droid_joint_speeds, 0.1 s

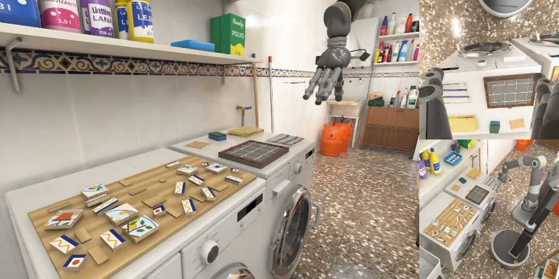R joints 37 12 22 123 -20 54 -116, 464 -126 260, 0 0 -100, 0 100 0, 152, tips 0 -92 176, 30 121 160, 0 90 178, -30 121 160. Torso joints 875. Base. Camera 134 738 324, 74 -62 -27, -64 -76 -1

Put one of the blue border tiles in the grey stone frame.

[-0.17, 0.04, 0.05, -0.01, -0.03, -0.02, 0.25, 0.09, 0.000, 0.034, 0.001, 0.000, 0.000, 0.000, 0.000, -0.032, 0.000, 0.000, 0.000, 0.000, 0.000, 0.000, 0.000, 0.00]
